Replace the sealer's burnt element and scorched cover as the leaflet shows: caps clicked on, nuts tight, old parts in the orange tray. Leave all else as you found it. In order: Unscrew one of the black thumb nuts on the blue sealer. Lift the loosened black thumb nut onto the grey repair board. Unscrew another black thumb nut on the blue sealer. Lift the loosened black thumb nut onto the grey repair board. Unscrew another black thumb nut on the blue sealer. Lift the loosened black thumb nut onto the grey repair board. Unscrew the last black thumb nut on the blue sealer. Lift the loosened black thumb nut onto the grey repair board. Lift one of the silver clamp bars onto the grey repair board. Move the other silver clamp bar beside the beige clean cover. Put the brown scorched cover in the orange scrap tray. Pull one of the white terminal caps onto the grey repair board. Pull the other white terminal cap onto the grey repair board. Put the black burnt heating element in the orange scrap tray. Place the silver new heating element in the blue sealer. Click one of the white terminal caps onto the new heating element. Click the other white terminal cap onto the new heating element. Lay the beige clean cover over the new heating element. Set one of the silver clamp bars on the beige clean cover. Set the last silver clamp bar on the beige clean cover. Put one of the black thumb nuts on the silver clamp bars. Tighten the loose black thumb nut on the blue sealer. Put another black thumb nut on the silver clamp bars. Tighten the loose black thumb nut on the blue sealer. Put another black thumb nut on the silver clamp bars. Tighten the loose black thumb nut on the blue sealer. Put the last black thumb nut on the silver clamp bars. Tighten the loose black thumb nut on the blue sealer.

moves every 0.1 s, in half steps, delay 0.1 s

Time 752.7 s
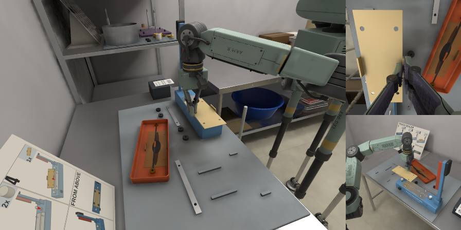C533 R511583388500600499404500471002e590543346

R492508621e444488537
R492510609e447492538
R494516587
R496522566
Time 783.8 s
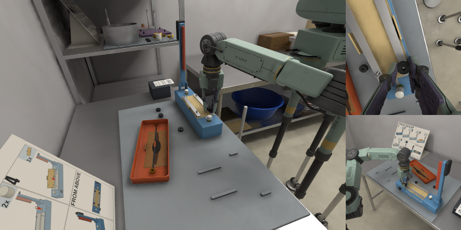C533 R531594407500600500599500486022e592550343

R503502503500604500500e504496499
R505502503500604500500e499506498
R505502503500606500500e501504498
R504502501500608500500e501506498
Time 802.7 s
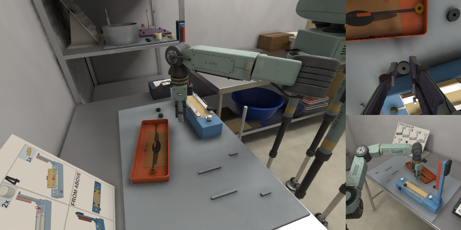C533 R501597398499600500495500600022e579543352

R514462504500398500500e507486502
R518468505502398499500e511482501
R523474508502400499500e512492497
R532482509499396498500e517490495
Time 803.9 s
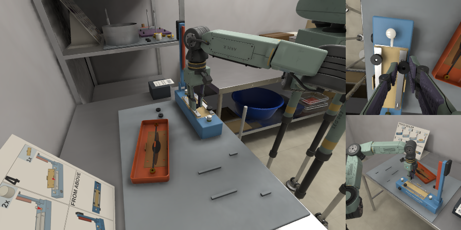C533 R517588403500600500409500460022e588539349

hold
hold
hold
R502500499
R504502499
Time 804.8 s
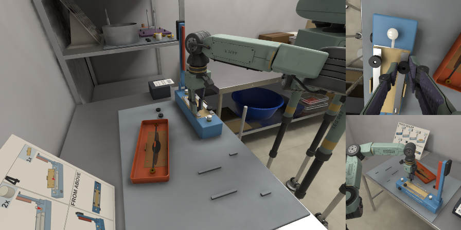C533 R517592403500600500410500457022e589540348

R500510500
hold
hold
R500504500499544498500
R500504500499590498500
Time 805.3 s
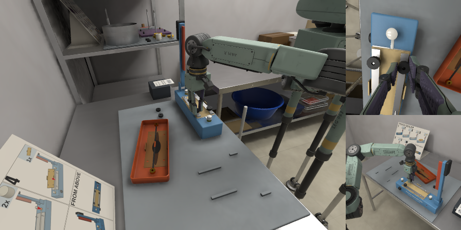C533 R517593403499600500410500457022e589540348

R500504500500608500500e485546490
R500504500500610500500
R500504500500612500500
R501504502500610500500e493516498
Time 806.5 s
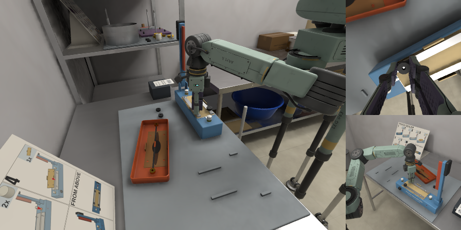C533 R517593403500600500530500595022e585550346

R501504504500612500500
R503504503500610500500e501494502
R502504501500610500500
R502504501500610500500e498508499
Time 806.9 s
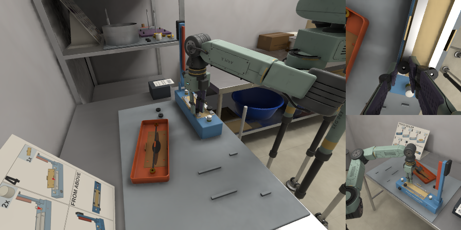C533 R517593403500600500590500543022e585550346

R502504501500612500500e500500500
R502504501500610500500
R502504501498610501500e502494501
R502504501500610500500e502492501
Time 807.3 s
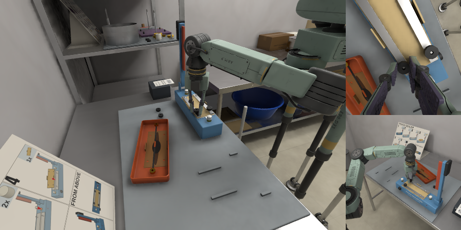C533 R517593403500600500594500465022e584551346

R502504501500612500500e501504498
R502504501500612500500e500500500
R502504499500612500500
R502504499500610500500e504498499
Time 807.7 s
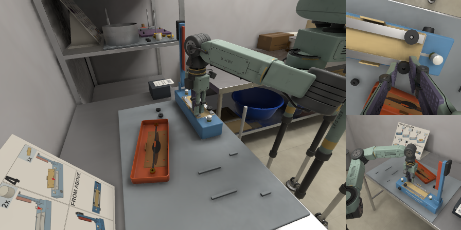C533 R517593403500600500540500408022e585550346

R502504499500610500500e502498499
R502504499500604500500
R502504499500566500500
R502502499500524500500
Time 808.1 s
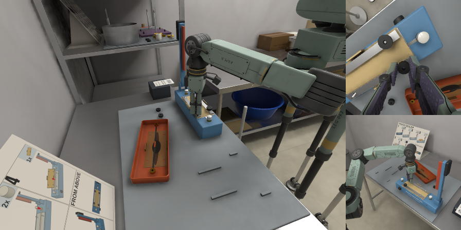C533 R517593403500600500463500407022e584552346

hold
hold
R500504500500458500512
R500504500500414500500
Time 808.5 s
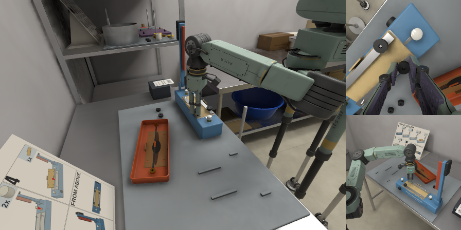C533 R517593403500600500454500411022e584553345

R502502499500396500500
R500500500500398500500e514462506
R500500500500396500500
R500500500500396500500
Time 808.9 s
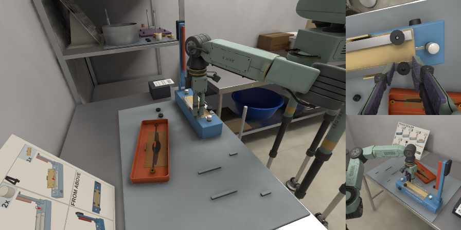C533 R517594403500600500521500402035e586546346

R500500500500394500500e505486503
R500498500502394499500
R500500500502394499500e502500499
R500500500500396500500e499506498
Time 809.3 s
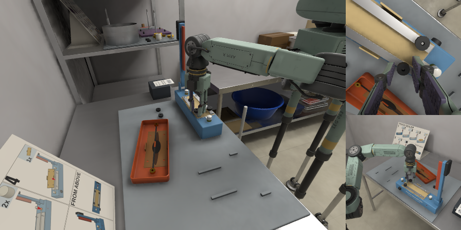C533 R517594403500600500583500445035e588541348

R500500500500396500500e504498499
R500500500500394500500e500500500
R500500500500396500500e500500500
R500502500500396500500e498506499
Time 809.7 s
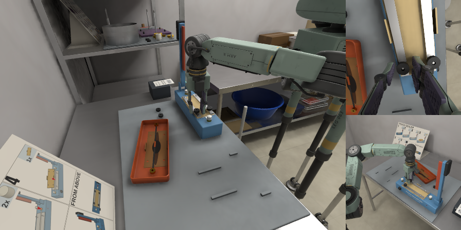C533 R517593403500600500596500528035e588542347

R499500498500394500500
R500500500500394500500e498502501
R500500500500396500500e498502501
R500502500500396500500e498502501
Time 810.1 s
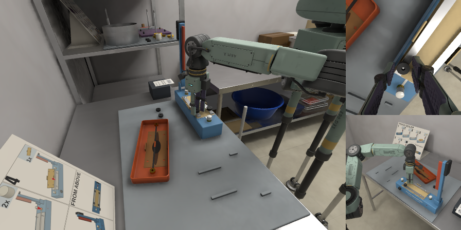C533 R517594403500600500549500587035e588542347

R500500500500396500500e500498500
R500500500500396500500e498506499
R500500500500396500500e498502501
R500500500500394500500e501496502
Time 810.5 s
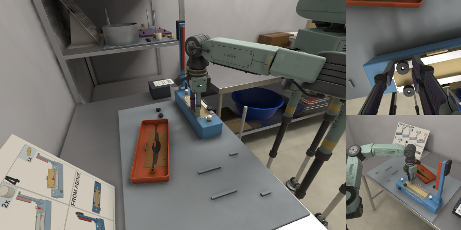C533 R517594403500600500484500599035e588542347

R500500500500396500500e498502501
R502500499500396500500
R500502500500394500500e498506499
R500500500500402500466
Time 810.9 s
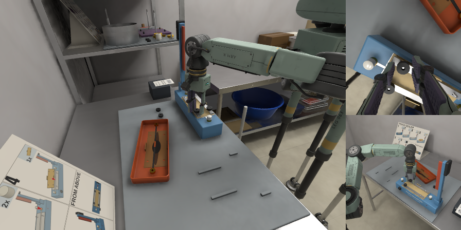C533 R517594403500600500419500559035e588541348

R500502500502438499500
R500500500500480500500
R500500500500536500500e493518496
R500500500500582500500
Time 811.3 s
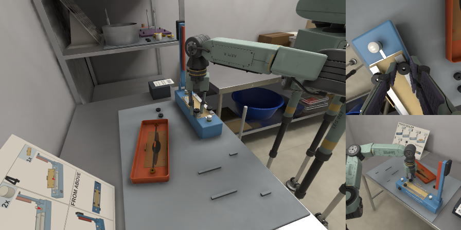C533 R517594403500600500401500516023e589540348

R500500500500604500500
R500500500500606500500
R501500502500606500500
R501500502500606500500e491520498
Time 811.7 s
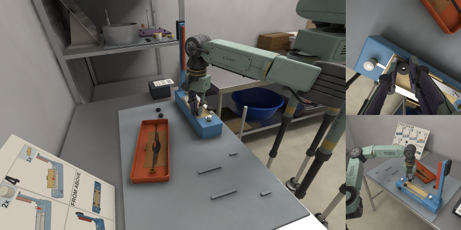C533 R517594403500600500433500574022e586547346

R501500502500604500500e496504501
R501500502500606500500
R501500502500606500500e498500501
R501500502500606500500e499496502
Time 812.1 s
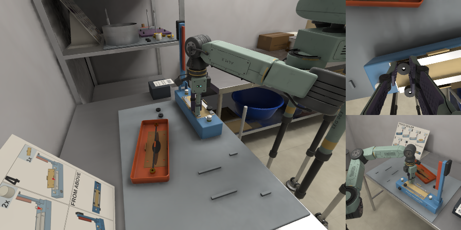C533 R517594403500600500505500600022e585551345

R501500502500608500500e498502501
R501500502500604500500e501494502
R501500504500606500500
R501500504500606500500e500500500
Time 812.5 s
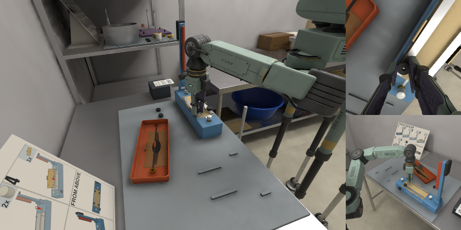C533 R517594403500600500573500568022e585551346

R503500503500604500500e501494502
R503500503500608500500e500498500
R502500501500608500500e502492501
R502500501500606500500
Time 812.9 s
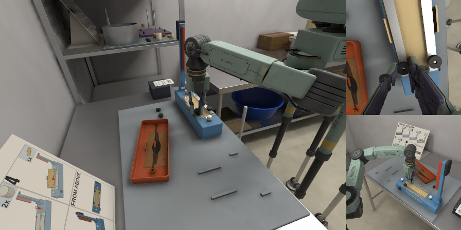C533 R517594403500600500599500488022e585550346

R502500501500606500500e502500499
R502500501500604500500e504496499
R502500501500604500500
R502500501500606500500e502496499
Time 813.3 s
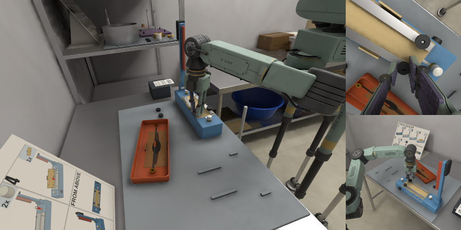C533 R517594403500600500569500428022e585550346

R502500501500608500500e504496499
R502500501500606500500
R502500499500604500500
R502500499500598500500
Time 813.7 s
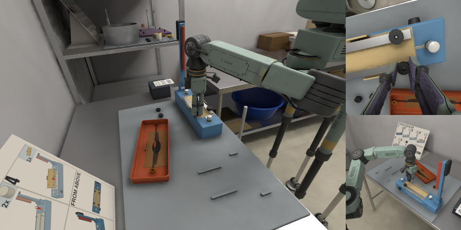C533 R517594403500600500489500401022e583554345

R502500499500564500500
hold
hold
hold
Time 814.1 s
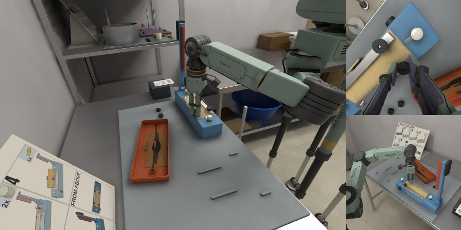C533 R517594403500600500453500412022e583557345

R502500499500456500512e520448505
R502500499500414500500
R502500499500396500500
R500500500500394500500
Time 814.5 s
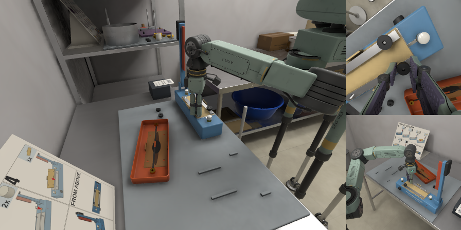C533 R517594403500600500481500402030e585549346

R498500501500394500500e507476504
R500500500500396500500
R500500500500394500500
R500500500500396500500e507486502
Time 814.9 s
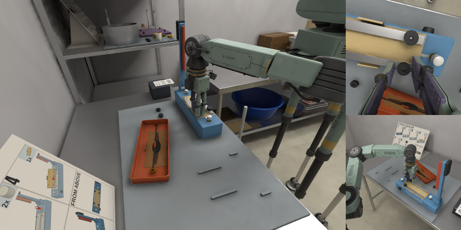C533 R517594403500600500556500417034e587543347

R499500498501394502500e501510496
R499500498501396502500
R500500500500396500500e500502500
R501500502500398500500e498500501
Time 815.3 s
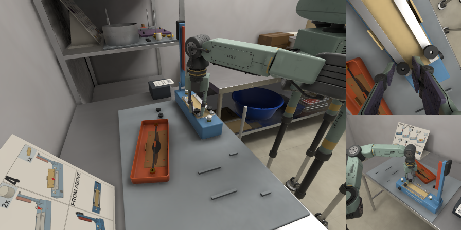C533 R517594403500600500598500481034e588541347

R500500500500394500500e497510497
R499500498500394500500
R500500500500394500500e500502500
R500500500500394500500e499504498
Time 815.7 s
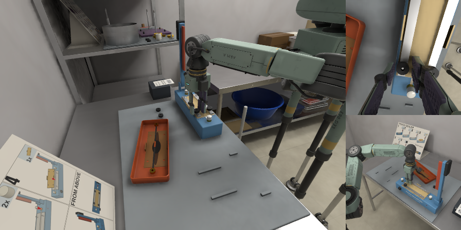C533 R517594403500600500584500554034e588542347

R500500500500394500500e502498499
R500500500500396500500e500500500
R500500500500396500500e500500500
R500500500500396500500e498506499
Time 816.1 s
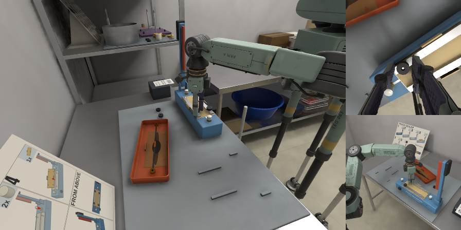C533 R517594403500600500514500599034e588542347

R500498500500394500500
R500500500500394500500e499504498
R500500500500394500500e500500500
R500500500500396500500e499504498
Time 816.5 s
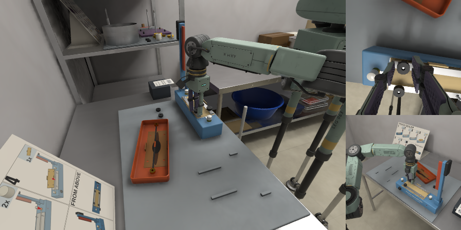C533 R517594403500600500439500580034e588542347

R500498500500396500500e500500500
R500500500500402500466e500500500
R500502500500436500500
R500500500500482500500
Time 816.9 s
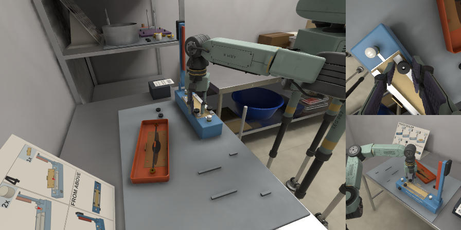C533 R517594403500600500403500526032e588542347

R500498500500536500500e493520496
R502498499500582500500
R500498500500604500500
R500498500500604500500
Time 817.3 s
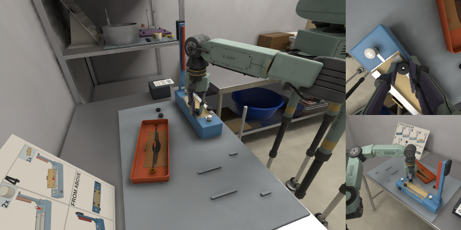C533 R517594403500600500410500544023e587545347

R500498500500608500500
R500498500500606500500e498506499
R500498500500606500500
R500498500500606500500e498506499
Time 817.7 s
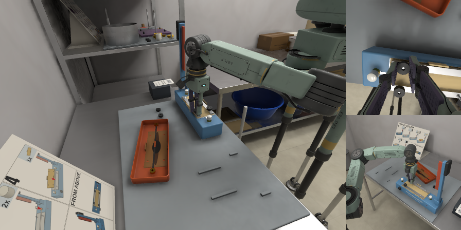C533 R517594403500600500466500594022e585550346

R500498500500604500500e502492501
R501498502500606500500
R501498502500608500500e502492501
R501498502500606500500
